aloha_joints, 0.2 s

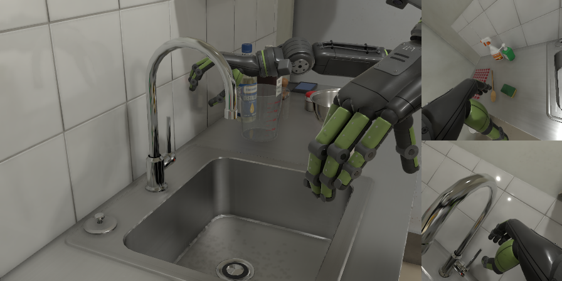R joints 90 114 -83 100 64 -23 31, 404 -672 392, 60 -22 -77, 68 -36 63, 39, tips 15 20 125, 21 74 126, 4 74 125, -12 75 122, -28 77 109. L joints 125 6 -84 92 89 -96 85, 420 -72 479, 0 0 -100, -100 0 0, 96, tips 15 12 123, 21 -106 124, 4 -106 125, -13 -107 122, -28 -104 102. Torso joints 420. Camera 712 294 697, -29 -88 -38, -95 32 -1
[2.189, 0.111, -1.465, 1.600, 1.548, -1.675, 1.487, 1.00, 0.015, 0.012, 0.123, 0.021, -0.106, 0.124, 0.004, -0.106, 0.125, -0.013, -0.107, 0.122, -0.028, -0.104, 0.102, 1.568, 1.984, -1.444, 1.753, 1.125, -0.400, 0.549, 0.41, 0.015, 0.020, 0.125, 0.021, 0.074, 0.126, 0.004, 0.074, 0.125, -0.012, 0.075, 0.122, -0.028, 0.077, 0.109, 0.420]

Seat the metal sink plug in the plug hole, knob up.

[2.190, 0.110, -1.464, 1.599, 1.548, -1.674, 1.486, 1.00, 0.015, 0.012, 0.123, 0.021, -0.106, 0.124, 0.004, -0.106, 0.125, -0.013, -0.107, 0.122, -0.028, -0.104, 0.102, 1.718, 2.013, -1.603, 1.829, 0.805, -0.395, 0.797, 0.42, 0.015, 0.019, 0.125, 0.021, 0.074, 0.125, 0.004, 0.074, 0.125, -0.012, 0.075, 0.122, -0.028, 0.077, 0.109, 0.420]
